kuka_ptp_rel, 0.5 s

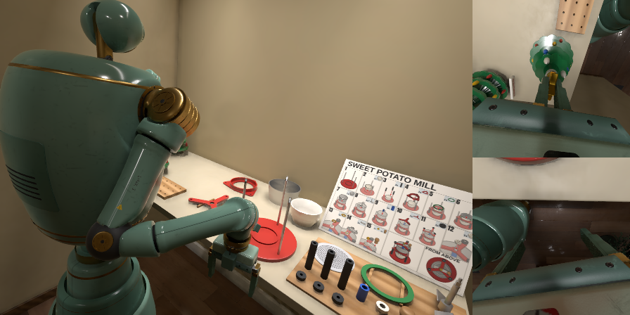R joints -30 -8 62 133 161 133 82, 61 -450 0, 0 0 -100, 0 -100 0, 110. L joints 102 49 -86 106 135 -118 -12, 468 233 263, 0 -1 -100, -95 32 -1, 11. Torso joints 336. Base. Camera -387 -610 508, 87 37 -32, 42 -90 11

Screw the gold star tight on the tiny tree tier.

R: PTP_REL {A1 -0.06, A2 0.02, A3 0.04, A4 0.10, A5 0.05, A6 0.10, A7 -0.01}
L: PTP_REL {A1 -9.69, A2 -1.30, A3 12.73, A4 -0.11, A5 2.38, A6 -11.38, A7 -52.75}
L: GRIP(0.4)
